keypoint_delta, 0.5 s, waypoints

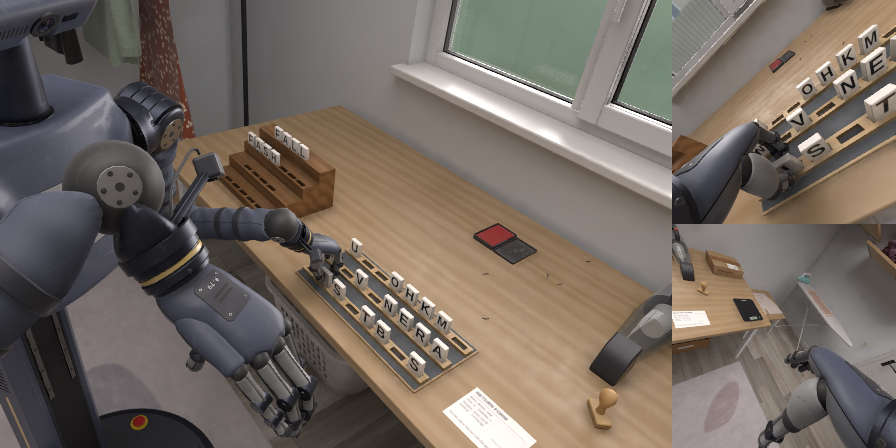R -52 421 328, 0 100 0, 93 0 -37, 96, tips 15 -12 123, 21 106 124, 4 106 125, -13 107 122, -28 104 102. L 39 845 980, 7 100 5, -80 8 -60, 14, tips 15 -34 123, 23 -62 125, 6 -64 124, -10 -40 65, -21 -39 59. Base. Camera 1646, 4 58 82, 100 -8 0

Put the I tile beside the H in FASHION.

R500500500 L500500500506499505494500495t499499501i500503501m500508501r500500500l500499500 B500500500
